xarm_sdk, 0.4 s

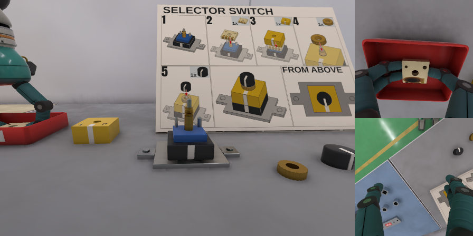R 489 -235 176, 0 0 -100, 0 100 0, 126, tips 0 -75 146, 12 74 147, -12 74 147. L 297 442 4, 0 0 -100, 51 -86 0, 44, tips 0 33 130, 12 -28 130, -12 -28 130. Base. Camera 172 42 105, 86 44 -24, 45 -89 0
right.set_servo_cartesian([488.6, -234.9, 176.2, 180.0, 0.1, 180.0])
right.set_gripper_position(850)
right.move_thumb(0.0, -74.9, 145.6)
right.move_index(11.5, 73.6, 146.7)
right.move_middle(-11.5, 73.6, 146.7)
left.set_servo_cartesian([296.6, 442.1, 3.7, 179.9, 0.0, 30.4])
left.set_gripper_position(293)
left.move_thumb(0.0, 33.0, 129.8)
left.move_index(11.5, -27.7, 130.4)
left.move_middle(-11.5, -27.5, 130.4)
base.move(0.0, 0.0, 0.0)

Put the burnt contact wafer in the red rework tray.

right.set_servo_cartesian([488.8, -234.5, 176.1, 180.0, 0.1, 180.0])
left.set_servo_cartesian([299.3, 442.3, 38.9, 179.8, 0.0, 33.0])
left.set_gripper_position(339)
left.move_thumb(0.0, 34.7, 133.7)
left.move_index(11.5, -33.7, 133.5)
left.move_middle(-11.5, -33.4, 133.4)
base.move(0.1, -0.1, 0.0)
